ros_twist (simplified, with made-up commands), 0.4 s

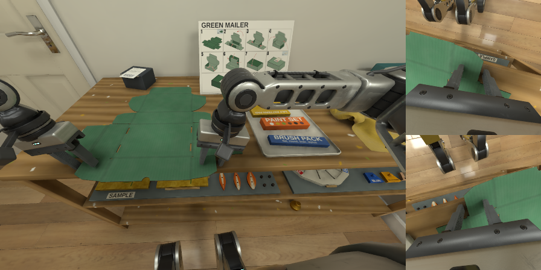R 325 -68 821, -3 20 -98, 12 97 20, 44. L 368 282 820, -8 -19 -98, 12 97 -20, 44. Base. Head -8 46. Camera 120 -12 1143, 69 -10 -72, -15 -99 0

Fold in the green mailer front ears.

right_twist: {linear: {x: 0.004, y: 0.031, z: 0.011}, angular: {x: 0.08, y: 0.00, z: 0.00}}
right_gripper: {position: 0.045}
left_twist: {linear: {x: -0.004, y: -0.030, z: 0.013}, angular: {x: -0.08, y: 0.01, z: 0.00}}
left_gripper: {position: 0.044}
cmd_vel: {linear: {x: 0.000, y: 0.000}, angular: {z: 0.000}}
head: {pan: 0.00, tilt: 0.00}
